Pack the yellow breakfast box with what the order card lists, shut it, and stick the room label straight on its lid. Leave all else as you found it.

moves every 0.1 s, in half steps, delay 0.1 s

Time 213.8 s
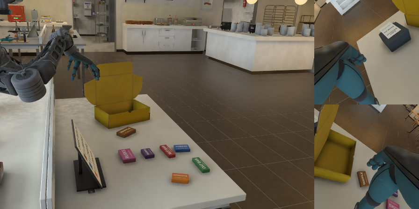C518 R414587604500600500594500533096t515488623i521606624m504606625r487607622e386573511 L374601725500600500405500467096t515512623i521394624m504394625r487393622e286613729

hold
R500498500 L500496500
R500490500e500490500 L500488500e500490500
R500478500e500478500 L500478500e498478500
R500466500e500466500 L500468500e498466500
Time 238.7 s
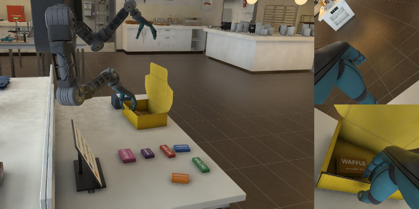C518 R463638654499600499600501509030t515524624i521569625m504570625r487570622e408597565 L485549742500600500402500480096t515512623i521394624m504394625r487393622e398561758

R508460492500504500500t500490500i500510500m500509500r500510500
R518458475500510500500t500478500i500522500m500520500r501517501
R531462456500516500500t500479500i500521500m500520500r501516501
R546472433500524500500m500513500r500514499
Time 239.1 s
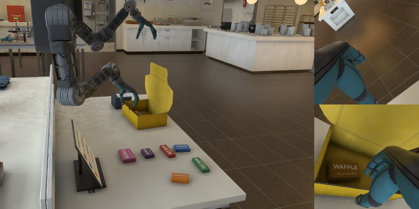C518 R466631649499600500600501503066t515507625i521588626m504587625r488585623e408597564 L485549742500600500402500480096t515512623i521394624m504394625r487393622e398561758

R556484416502530500500e508496467
R564492406502534502500e508494463
R568496401500536502500r500502500e507494469
R570500401500538500500e505494477
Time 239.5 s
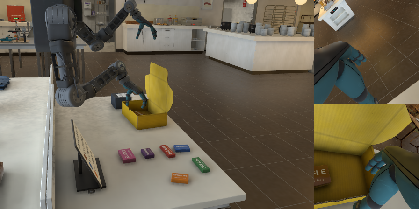C518 R481628627498600501597502475075t515502625i521592625m504592625r487593621e410596557 L485549742500600500402500480096t515512623i521394624m504394625r487393622e398561758

R570504401500542500500e508494481
R572504401500546500500
R571506403500548498500
R571508403498550498500
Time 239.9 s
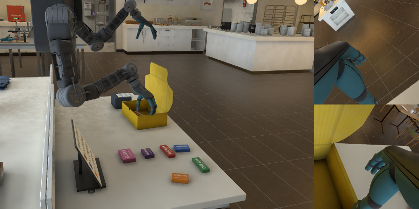C518 R495629609499600503586503448075t515502625i521592625m504592625r487593622e412595555 L485549742500600500402500480096t515512623i521394624m504394625r487393622e398561758

R571510403497550497500
R573510406498552498500e539494511
R573510406498550498500
R575508404498548500500
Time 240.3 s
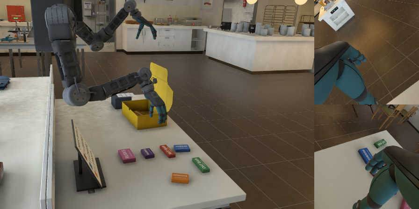C518 R513631586501600502557501418075t515502625i521592625m504592625r487593622e419594557 L485549742500600500402500480096t515512623i521394624m504394625r487393622e398561758

R575510406498546500500
R574512410498542500500
R571512414496538501500
R562510424498532502500
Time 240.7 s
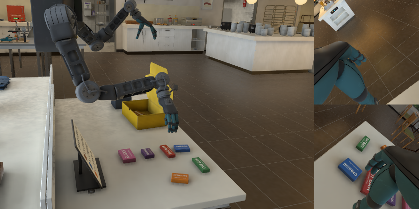C518 R528634566500600500530500404075t515502625i521592625m504592625r487593622e432590561 L485549742500600500402500480096t515512623i521394624m504394625r487393622e398561758

R551506440498526500500
R534506457498518500500
R522504474498512500500
R509502488
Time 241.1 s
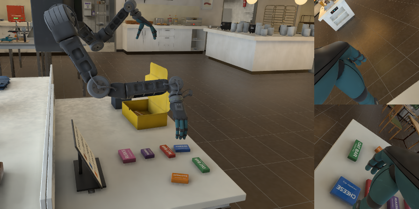C518 R535635558500600500518500402075t515502625i521592625m504592625r487593622e441585562 L485549742500600500402500480096t515512623i521394624m504394625r487393622e398561758

R502500498
hold
hold
R502514502
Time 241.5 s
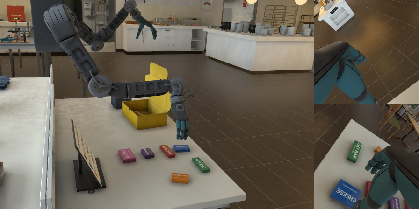C518 R535635558500600499517499402075t515502625i521592625m504592625r487593622e441585562 L485549742500600500402500480096t515512623i521394624m504394625r487393622e398561758

R503532503500502500500t500503500i500497500m500497500r500496500
R505552505t500504500m500499500
R506564508502502500500t500503500m500498500
R503564505502502500500t500504500i500497500m500498500
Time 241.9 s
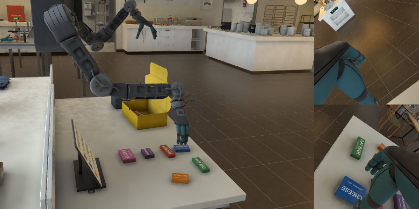C518 R537647559499600500516500401070t515505625i521589625m504590625r487589622e443584565 L485549742500600500402500480096t515512623i521394624m504394625r487393622e398561758

R502556502t500504500i500495500m500495500r500495500
R500542502t500504500i500495500m500495500
R500526502t500504500i500495500m500495500r500495500
R500512500t500504500i500495500m500495500r500495500
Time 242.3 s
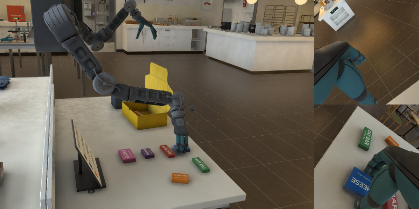C518 R537654559500600500515500401060t515509625i521584625m503585625r487585622e445583568 L485549742500600500402500480096t515512623i521394624m504394625r487393622e398561758

Rt500504500i500495500m501495500r500495500
Rt500504500i500495500m501495500r500495500
Rt500504500i500495500m500495500r500495500
Rt500504500m500495500r500495500
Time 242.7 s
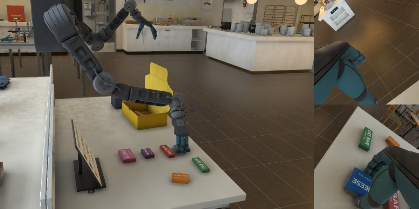C518 R537654559500600500515500401053t515512624i521581625m504579625r487578622e445583568 L485549742500600500402500480096t515512623i521394624m504394625r487393622e398561758

Rt500504500i500495500m500495500r500495500
Rt500505500m500495500r500495500
Rt501500500m500495500r500499500
Rt500503500i500499500m500500499r500499500
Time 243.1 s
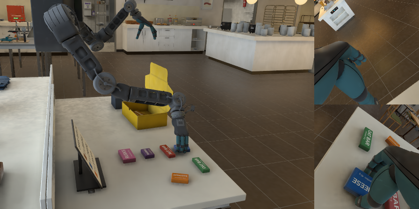C518 R537654559500600500515500401049t515512625i521578625m504575625r487574622e445583568 L485549742500600500402500480096t515512623i521394624m504394625r487393622e398561758

Rt500508499i500497500m500499500r500499500
Rt500513498i500495499m500499499r500498500
Rm500497500
R496504501t500511499i500493500m500494499r500497499
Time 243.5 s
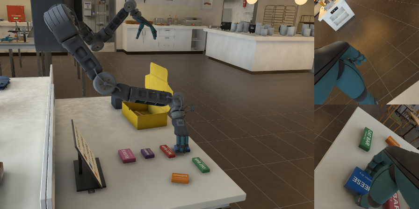C518 R537654559500600500516500401046t516516624i521577625m504576625r487575622e445583568 L485549742500600500402500480096t515512623i521394624m504394625r487393622e398561758

R496494501t499511499r501496499
R496480501i500495500e495504487
R497456505500496500500
R495436511500490500500
